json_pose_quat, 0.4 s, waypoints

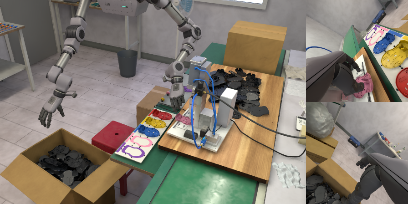R 641 -76 51, -1 -11 -99, 100 -9 0, 96, tips 15 -12 123, 26 105 124, 5 106 125, -16 106 122, -40 102 103. L 313 518 120, 3 34 -94, -99 -14 -9, 18, tips 15 -24 124, 22 -69 126, 5 -44 74, -11 -40 66, -27 -37 60. Base. Camera 1524 934 963, -76 -36 -53, -44 90 2
{"right": {"position": [0.641, -0.076, 0.051], "rotation": [0.037, 0.737, 0.673, -0.038], "gripper": 0.096, "thumb": [0.015, -0.012, 0.123], "index": [0.026, 0.105, 0.124], "middle": [0.005, 0.106, 0.125], "ring": [-0.016, 0.106, 0.122], "little": [-0.040, 0.102, 0.103]}, "left": {"position": [0.313, 0.518, 0.120], "rotation": [0.142, -0.750, 0.639, 0.100], "gripper": 0.018, "thumb": [0.015, -0.024, 0.124], "index": [0.022, -0.069, 0.126], "middle": [0.005, -0.044, 0.074], "ring": [-0.011, -0.040, 0.066], "little": [-0.027, -0.037, 0.060]}, "base": [0.000, 0.000, 0.000]}

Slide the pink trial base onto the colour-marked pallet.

{"right": {"position": [0.641, -0.077, 0.051]}, "left": {"position": [0.315, 0.536, 0.091], "rotation": [0.141, -0.749, 0.639, 0.104], "gripper": 0.009, "thumb": [0.015, -0.030, 0.124], "index": [0.022, -0.063, 0.126], "middle": [0.005, -0.043, 0.075]}}
